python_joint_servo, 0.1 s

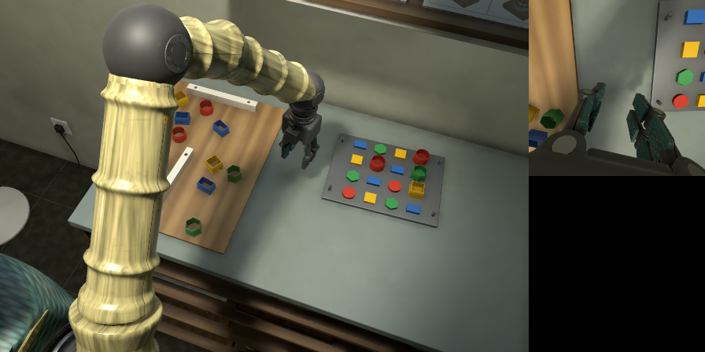R joints 141 -5 -18 103 23 -43 -12, 743 -343 92, 1 -1 -100, -29 -96 0, 47. Torso joints 602. Base. Camera -14 -488 1091, 54 17 -82, 31 -95 1
arm.servo_j([2.461, -0.091, -0.321, 1.790, 0.397, -0.743, -0.203])
arm.gripper.move(0.047)
torso.move(0.602)
base.move(0.000, 0.000, 0.000)

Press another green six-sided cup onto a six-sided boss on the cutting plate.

arm.servo_j([2.491, -0.161, -0.287, 1.855, 0.462, -0.735, -0.122])
